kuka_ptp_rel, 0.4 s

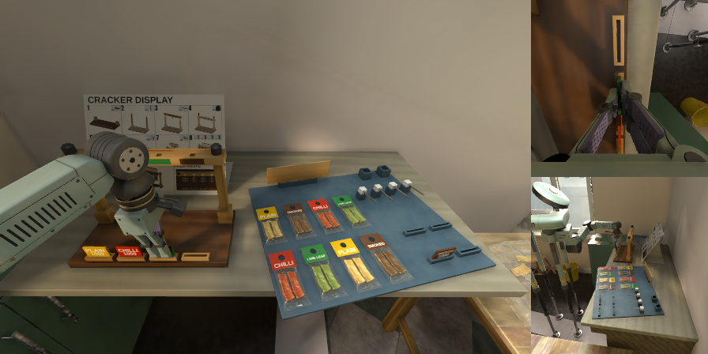R joints -74 102 75 118 72 97 63, 622 84 59, 0 -1 -100, -93 35 0, 4. Torso joints 608. Base. Head -20 36. Camera 238 -30 493, 76 -28 -59, -34 -94 0

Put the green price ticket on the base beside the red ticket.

GRIP(16.9)
